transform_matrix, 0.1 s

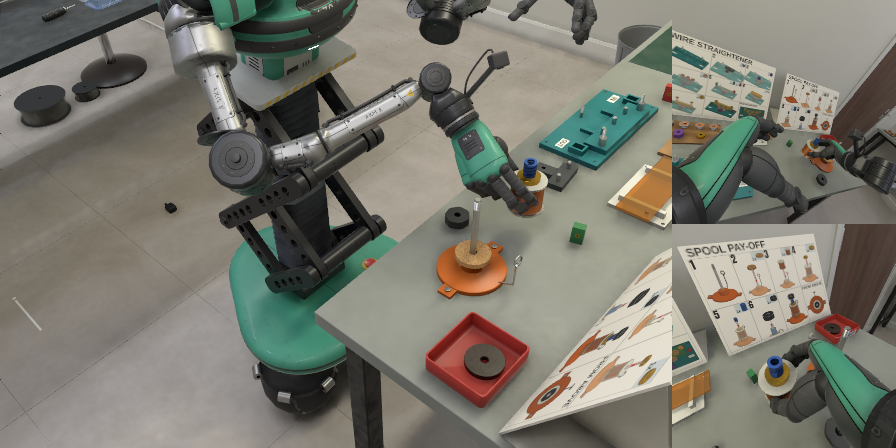R 597 -34 91, 47 44 -77, 68 -73 0, 44, tips 13 18 124, 23 77 125, 6 76 125, -10 42 56, -22 41 51. L 466 204 245, 6 -87 -49, -100 -5 -4, 96, tips 15 12 123, 21 -106 124, 4 -106 125, -13 -107 122, -28 -104 102. Camera 995 -793 779, -55 49 -67, 71 70 -7
right matrix: 0.561 0.682 0.468 0.597 0.520 -0.731 0.442 -0.034 0.644 -0.005 -0.765 0.091; gripper: 0.044; thumb: 0.013 0.018 0.124; index: 0.023 0.077 0.125; middle: 0.006 0.076 0.125; ring: -0.010 0.042 0.056; little: -0.022 0.041 0.051
left matrix: -0.012 -0.998 0.063 0.466 -0.488 -0.049 -0.871 0.204 0.873 -0.041 -0.487 0.245; gripper: 0.096; thumb: 0.015 0.012 0.123; index: 0.021 -0.106 0.124; middle: 0.004 -0.106 0.125; ring: -0.013 -0.107 0.122; little: -0.028 -0.104 0.102

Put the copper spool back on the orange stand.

right matrix: 0.557 0.689 0.464 0.596 0.525 -0.725 0.446 -0.062 0.643 -0.005 -0.766 0.132; gripper: 0.029; thumb: 0.019 0.048 0.116; index: 0.022 0.062 0.122; middle: 0.006 0.061 0.121; ring: -0.011 0.042 0.056; little: -0.021 0.041 0.051
left matrix: -0.012 -0.998 0.063 0.465 -0.489 -0.049 -0.871 0.203 0.872 -0.042 -0.487 0.245
